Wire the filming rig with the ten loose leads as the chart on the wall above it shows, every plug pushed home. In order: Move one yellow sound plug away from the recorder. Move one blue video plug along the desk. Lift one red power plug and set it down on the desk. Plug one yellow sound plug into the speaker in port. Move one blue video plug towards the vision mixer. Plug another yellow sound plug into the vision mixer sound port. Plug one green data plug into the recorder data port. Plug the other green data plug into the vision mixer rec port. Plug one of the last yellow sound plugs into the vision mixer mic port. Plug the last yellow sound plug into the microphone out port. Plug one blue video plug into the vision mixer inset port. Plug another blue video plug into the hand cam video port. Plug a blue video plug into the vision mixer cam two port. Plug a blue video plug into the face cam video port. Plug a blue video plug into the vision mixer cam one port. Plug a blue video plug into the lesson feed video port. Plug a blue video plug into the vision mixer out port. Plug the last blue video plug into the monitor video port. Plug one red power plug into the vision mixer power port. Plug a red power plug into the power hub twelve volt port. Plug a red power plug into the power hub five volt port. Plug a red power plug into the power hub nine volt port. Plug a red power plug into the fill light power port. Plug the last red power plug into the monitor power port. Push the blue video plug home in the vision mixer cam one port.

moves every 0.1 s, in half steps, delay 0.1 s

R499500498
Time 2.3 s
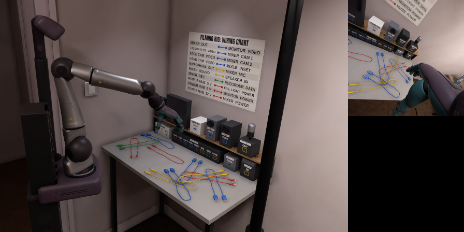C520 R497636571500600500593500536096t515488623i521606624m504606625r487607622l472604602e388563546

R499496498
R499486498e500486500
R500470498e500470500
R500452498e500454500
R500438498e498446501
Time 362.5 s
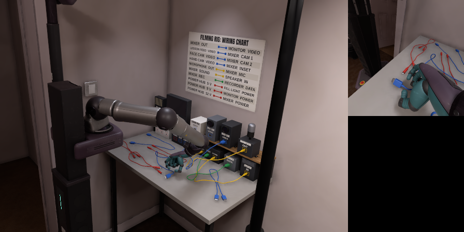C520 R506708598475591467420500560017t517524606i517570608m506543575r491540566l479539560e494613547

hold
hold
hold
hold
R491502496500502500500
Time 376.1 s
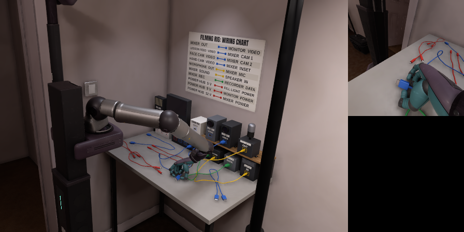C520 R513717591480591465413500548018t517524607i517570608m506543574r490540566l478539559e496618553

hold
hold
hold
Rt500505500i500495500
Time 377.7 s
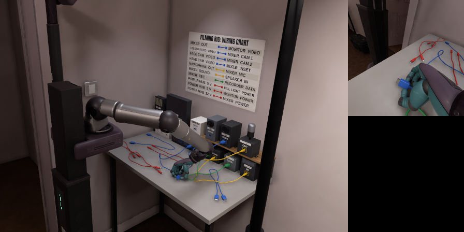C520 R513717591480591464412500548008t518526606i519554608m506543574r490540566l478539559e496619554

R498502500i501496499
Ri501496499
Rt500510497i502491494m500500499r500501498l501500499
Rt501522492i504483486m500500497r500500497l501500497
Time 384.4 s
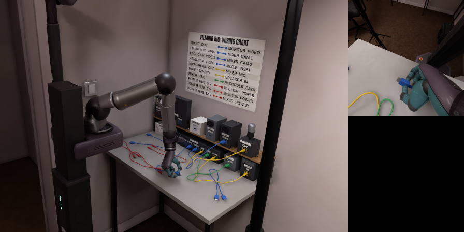C520 R513708584557582496438539432000t519535607i519554609m506545562r490544555l478542551e491579567

R527522437520486476500
R521518447517488481500
R515514460511492486500
R508508475506494491500t501522484
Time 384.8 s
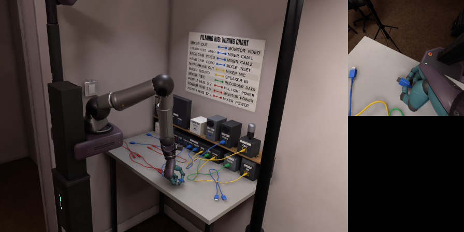C520 R518711574567574509450554432000t519535607i519554609m506545562r490544555l478542551e489579557

Rt501518488i507473475m500500499
Rt500513491i506475479m500501498r500501498l500500499
Rt499509494i505479483
Rt499507495i505480485r500500499
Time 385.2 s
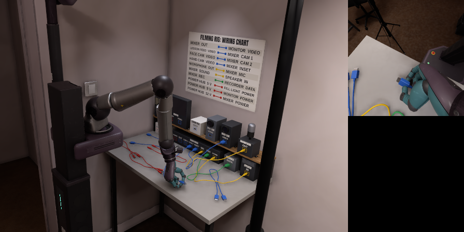C520 R519712572568572511452556432001t519534607i519553609m506546561r490544555l477543550e488579556

Rm500499501
hold
Rt499509494r500500501l501499501
Rt499507497i503486491l501500501
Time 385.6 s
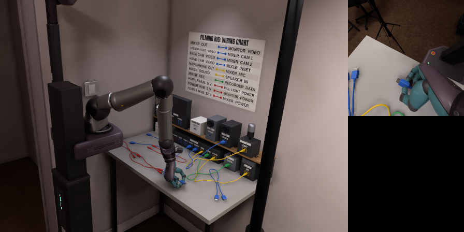C520 R519712572568572511452556432001t519533607i519552609m506545561r490544554l477543550e488579556

Rt500502499i501496498r500500499l500501500
Rt500499500i500501500m500500499r500500499l500501499
Rt501497499i500503500
Rt500495499i499506499m500500501l500499500
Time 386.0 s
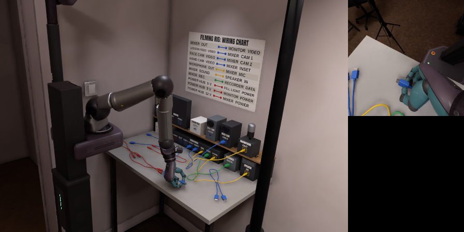C520 R519712572568572511452556432003t518531608i519554609m506545561r490544554l477543550e488579556

Rt499488500i498516498m500499506r500499503l501498504
Rt498489500i498517497m500497507r500497508l501497506
Rt499495499i499509499m500498508l501498507
Rt500504498i500501500m500500506r500499503l500499503
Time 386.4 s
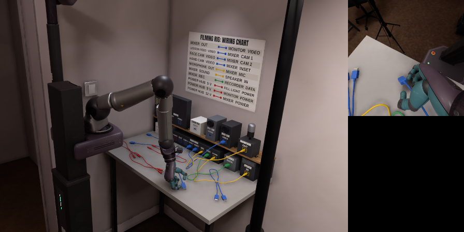C520 R519712572568572511452556432022t517520608i517570607m506543567r490541559l478540554e488579556

Rt500507499i500497501m500501506r500500502l500500502
Rr500500502l501500502
Rl501500502
Ri500499500r500500502
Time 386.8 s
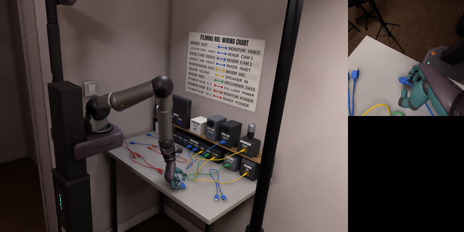C520 R519712572568572511452556432015t517526606i517568608m506543574r490541563l478540557e488579556

Rr500500502l500500501
Rr500500502
hold
Rt500497500i500502500l501499501
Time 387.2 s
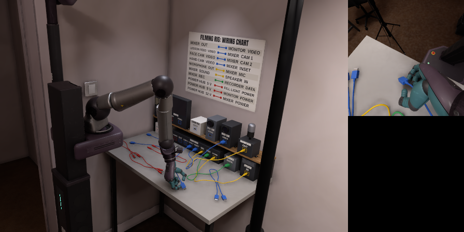C520 R519712572568572511452556432014t517527606i517568608m506543574r490541565l478540559e488579556

R498494500
R498486500
R498478501497504505500
R494472507491508512500
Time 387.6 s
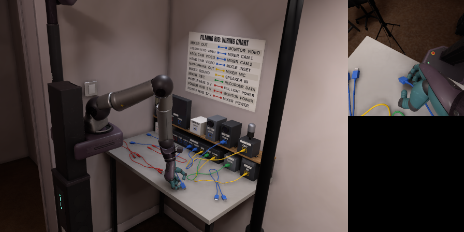C520 R519711572568572511452556432018t517524606i517570608m506543574r490541566l479539560e488579556

R494470515482514523500
R493472523473520535500
R491478529467524546500
R488484532463528553500e531544552
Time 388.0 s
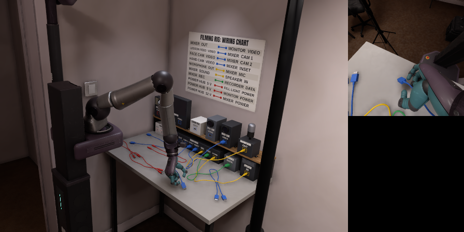C520 R518707574560580498441543432018t517524606i517570608m506543574r490541566l479539560e488575561

R484490533463528553500e536562549
R484494531466528548500e536570548
R488496524473522537500e529560542
R490498516481516526500e521546534
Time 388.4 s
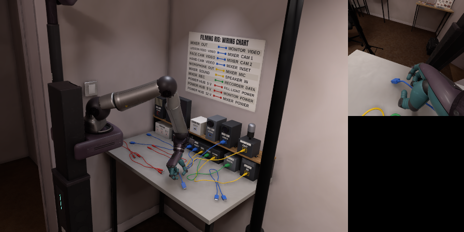C520 R516706577535590475424511436018t517524606i517570608m506543574r490541566l479539560e493582569

R494498509488508516500
hold
hold
hold
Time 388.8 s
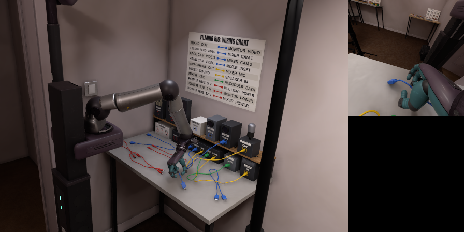C520 R515705579525591467420500440018t517524606i517570608m506543574r490541566l479539560e495588573

hold
R499498496508502502500t500499500i500502500
R502496490516502504500
R505492481531504507500
R506488473545506509500
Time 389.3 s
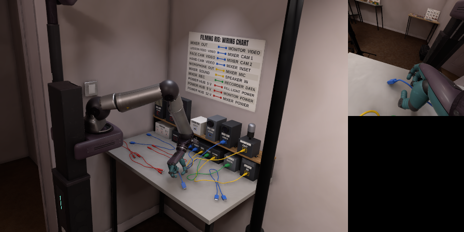C520 R515705579524592469420501440019t517523606i517571608m506543574r490541566l479539560e495587571

R506486464561510512500
R508488457573512511500
R509492453582516511500
R511498451585520508500
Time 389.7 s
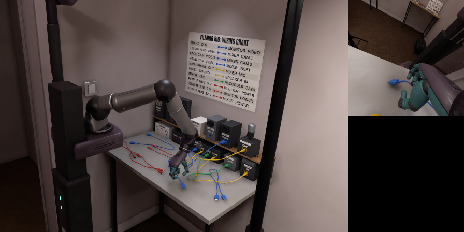C520 R516704575517598495417512446020t517523606i517572608m506543574r490541566l479539560e490584554

R511502455579522506500
R509506461571522504500
R505506470555518503500
R503504478539514501500
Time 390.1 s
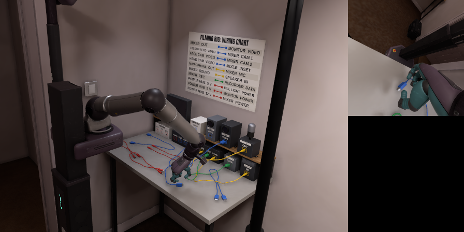C520 R517704569515593535411528464020t517523606i517572608m506543574r490541566l479539560e479589529

R501502488523508499500
hold
R499500498504502499500
hold
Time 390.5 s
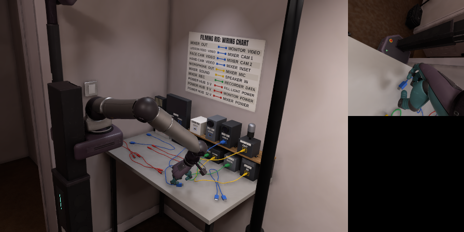C520 R518705567517585549409533475020t517523606i517572608m506543574r490541566l479539560e473594520

R498498501
R498498501
hold
hold
R498500501
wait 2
R497500505496494501500
R496498507490484500500
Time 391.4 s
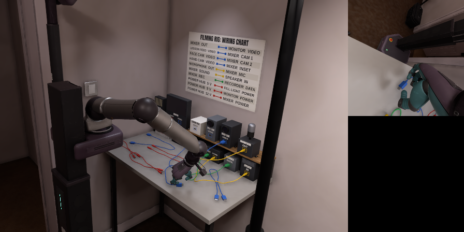C520 R518705567517585550409533475020t517523606i517572608m506543574r490541566l479539560e473595520

R497496514480470497500
R495494519468456495500
R496492524459442490500
R493492529452432487500
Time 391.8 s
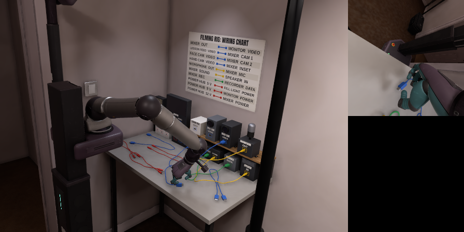C520 R517705569512589544413531462020t517523606i517572608m506543574r490541566l479539560e477592525

R493494531449428482500
R490498533448426476500
R488502532452428470500
R486506532454428467500e533466614
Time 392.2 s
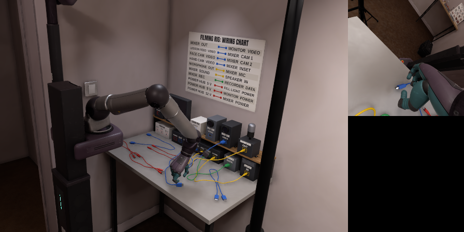C520 R516705572507597523436522426020t517523606i517572608m506543574r490541566l479539560e485584541

R484512531458430461500e529478614
R485516529461432458500e529494612
R485518527469438458500
R486516523474446461500
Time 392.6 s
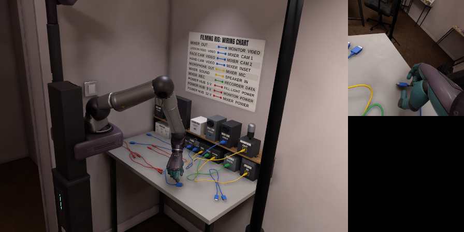C520 R515706576521598504473510404020t517523606i517572608m506543574r490541566l479539560e489580559

R487514520483458469500
R491510514489470477500
R494506509495482485500
R495502503
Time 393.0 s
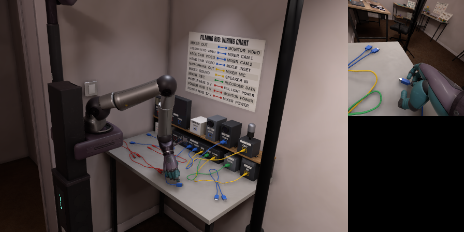C520 R514709579537593501499501400020t517523606i517572608m506543574r490541566l479539560e493582571

R498500501499496496500
hold
hold
hold
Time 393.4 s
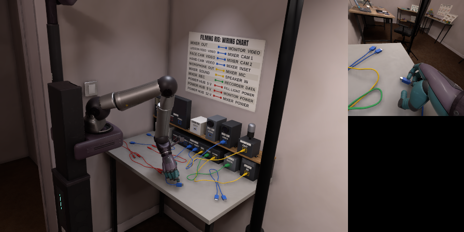C520 R514709580541591501503500400020t517523606i517572608m506543574r490541566l479539560e493583573

hold
hold
R499498498
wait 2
R499502496
R499506496
R499512494
R499516496
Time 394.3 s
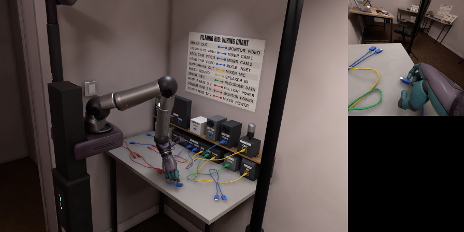C520 R514709579541591501503500400020t517523606i517572608m506543574r490541566l479539560e493583573

R499516498
R498514501
R498508508
R499504512
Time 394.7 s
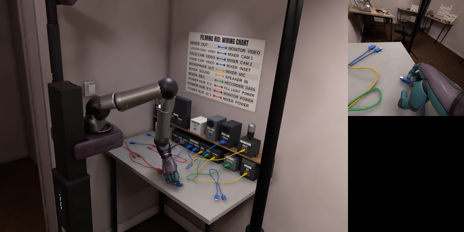C520 R514712579541591501503500400020t517523606i517572608m506543574r490541566l479539560e494586573

R498502516
R498502518i499500500
R496502518
R496504516
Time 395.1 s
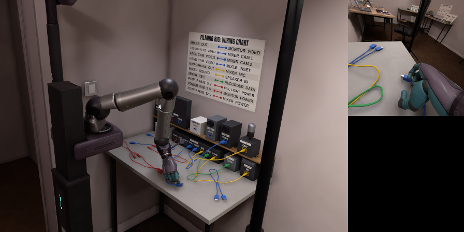C520 R514712581541591501503500400020t517523606i517572607m506543574r490541566l479539560e495586574

R497506514
R497508512i499500501
R498510510
R498512510i499501502
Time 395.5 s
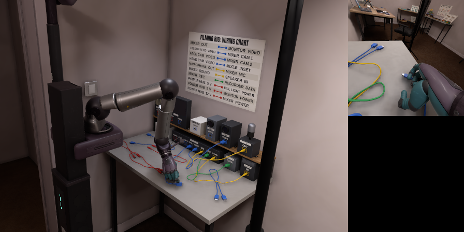C520 R514713583541591501503499400019t517523606i517571607m506543574r490541566l479539560e495587576

R498514508
R499514506
hold
R498514501
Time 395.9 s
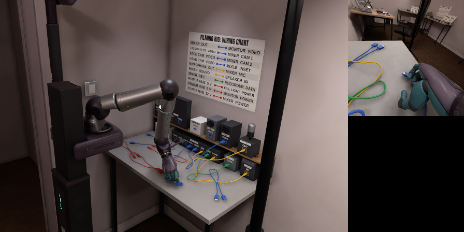C520 R514713584541591500503498400020t517523606i517572607m506543574r490541566l479539560e495588577

hold
Ri499499502
hold
R498512501506500501500
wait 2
R500510502i499499503
R500508502
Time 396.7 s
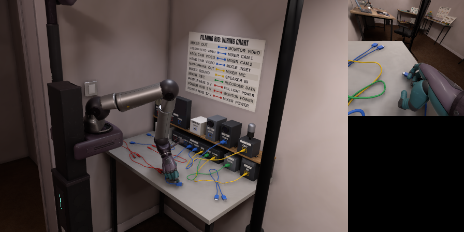C520 R514713584541591499503498400020t517523606i517572607m506543574r490541566l479539560e495588578

R499506504i499498502
R498506508
R499508512
R498510516
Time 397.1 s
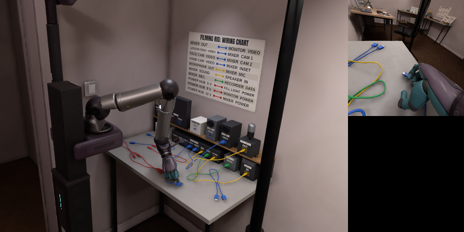C520 R514713584541591499503498400020t517523606i517572609m506543574r490541566l479539560e495588578

R498512518
R498514518i499498500
R499516514i499501500
R500512510i499502500
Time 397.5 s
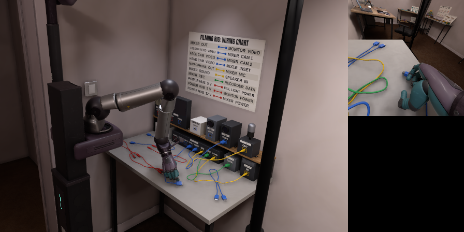C520 R514714587540591500503499400018t517523606i517569609m506543574r490541566l479539560e496589579

R498508508i499502499
R497506505
Ri499501499
hold
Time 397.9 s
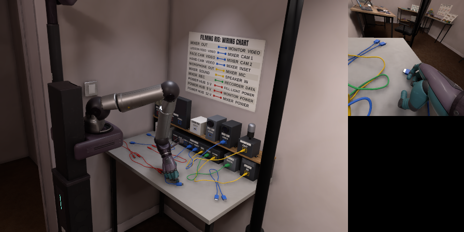C520 R514715589541591501503500400020t517523606i517571608m506543574r490541566l479539560e496591580

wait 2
R498500500i500499500
R498496500t500502499i500498499
R498490500t500505499i501495499m500500498r500500498l500501498
R499484498t500508498i501493498m500500497r500500497l500500497
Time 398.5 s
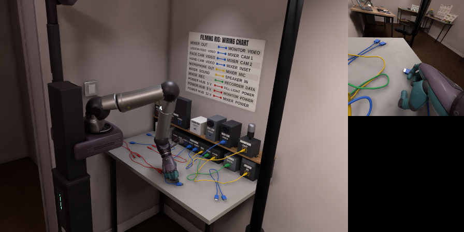C520 R514715589540591501503500400019t517524606i517571607m506543574r490541566l479539560e496591580

R497480493t500499501i500500501m500500501r500500501l500500501
R497482485500502500500r500500502l500500502
R496486472500504500500l500500502
R497492460
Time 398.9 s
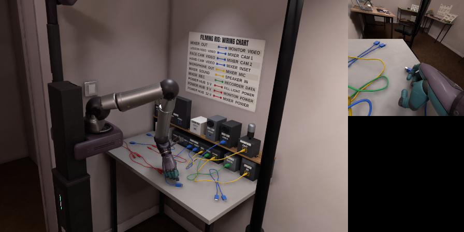C520 R514713588541591501503500400017t517525606i517569608m506543574r490540566l479539560e495588579

R495496450500506500500i500501500e496492466
R496498448e496494464
R496498454500506500500
R496498464
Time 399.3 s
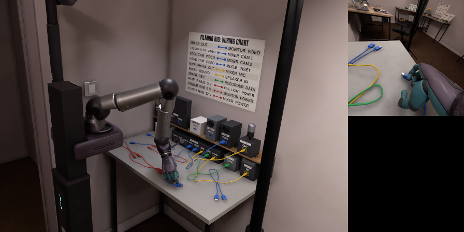C520 R513712581540591500500500400018t517524607i517570608m506543575r490541566l479539560e495586575

R497498477
hold
hold
hold
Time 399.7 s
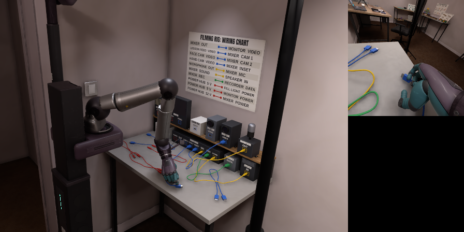C520 R513712577540592499498500400018t517524607i517570607m506543575r490541566l479539560e494586572

hold
R497500497
R497500495
R496502491
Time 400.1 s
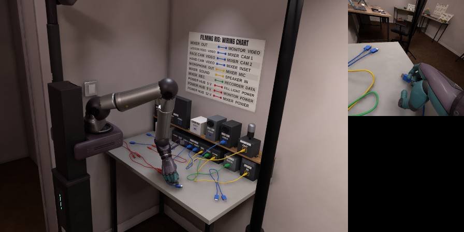C520 R513712577540592499498500400018t517524607i517570607m506543575r490541566l479539560e494586572

R496504489i499501501
R495504486
R495506486
R495506486
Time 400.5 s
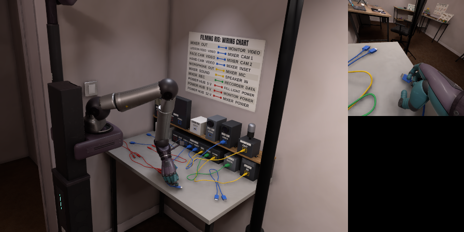C520 R513713575540592499498500400019t517524607i517571608m506543575r490541566l479539560e494586571

R496506489i500500499
R498508489
R498508491
R497508493
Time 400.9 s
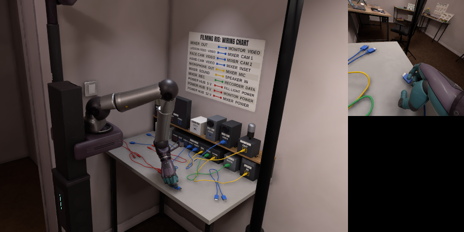C520 R512714574540592499499500400019t517523607i517571607m506543575r490541566l479539560e494586570

hold
R497502497
Ri500500501
hold
Ri500500501
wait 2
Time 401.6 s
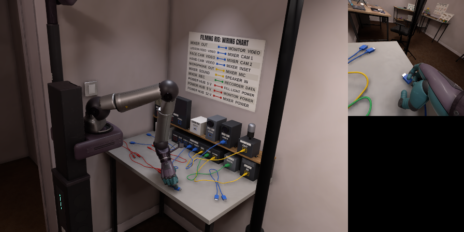C520 R512714573540592499498500400018t517523607i517570607m506543575r490541566l479539560e495587570

R498500500
R498496500
R498492500
R498488500i499501501
R498480500
R499474498500502500500
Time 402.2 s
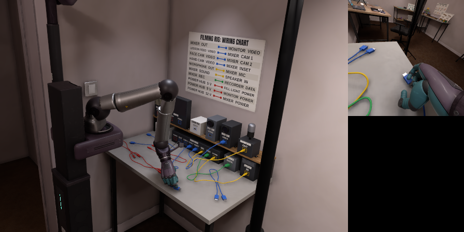C520 R512714573540592499498500400018t517524607i517571608m506543575r490541566l479539560e494587570

R497472495500512500500i500500499
R492476492500528500500
R487484487500550500500e497500485
R484492482500566498500
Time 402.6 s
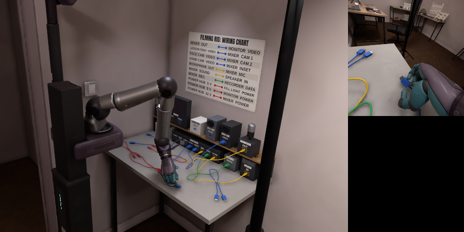C520 R512710572540592496490500400019t517523607i517571607m506543575r490541566l479539560e493583569

R484500482500568500500
R485502484500558500500
R488502489500538500500
hold
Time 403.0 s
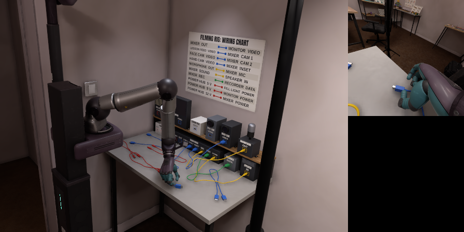C520 R509709569537591483458500409019t517523607i517571607m506543575r490541566l479539560e493585567

hold
hold
hold
R501500496500494500500t500505499i500495500
R503500495500484500500
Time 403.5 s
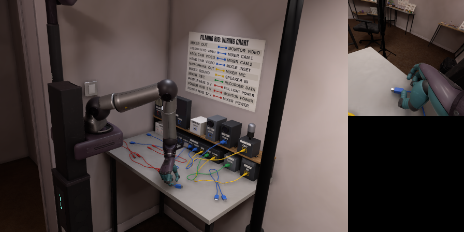C520 R509710568536591481453500412019t517524607i517571607m506543575r490541566l479539560e493586566

R509502490500472500500t500504500
R511504488500464500500t500502500i500496500
R509506488500464500500
R507506489500472500500t500502500i500498500
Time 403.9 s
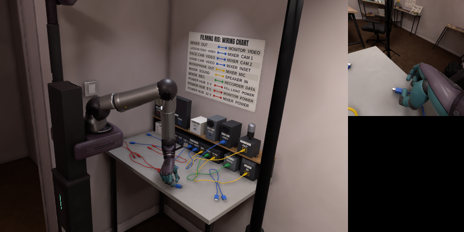C520 R510710567538591485463500407011t517528606i517566608m506543575r490541566l479539560e493585566

R503504495500482500500t500500499i500498499m500500499
Rt501506497i501493497m500500497r500500498l500500498
Rt500501499i500498499m500500499r500499500l501500500
Rt501505498i501495498m500500498r500500498l501500498
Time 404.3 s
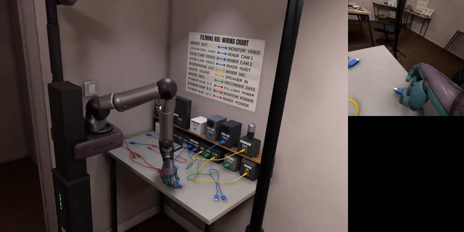C520 R511711566539591490475500403007t517530605i518562607m506543573r490541566l478539559e493584566

Rt500498502i499504502m500500502r500500501l500500501
Rl500500501
Rt500495502i499506502
R498502500
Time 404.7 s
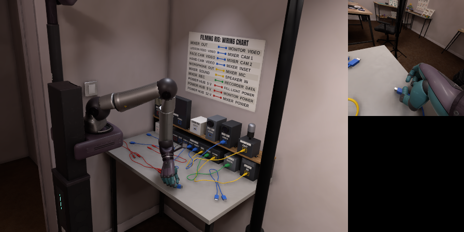C520 R512711566539591490476500403006t518532606i518562607m507543574r490540566l479539559e493584566

R499506498t500498500
R499510498
R499512498
R500510502
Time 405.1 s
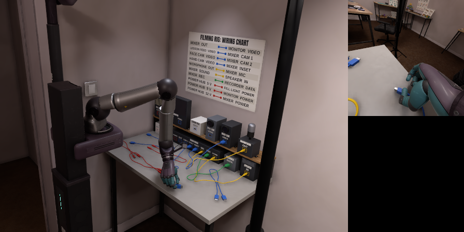C520 R512712566539591490476500403011t518529606i517565608m507543574r490540566l479539560e493585566

R499508506
R500508508
R501506513t499499502
R503506515t498498503
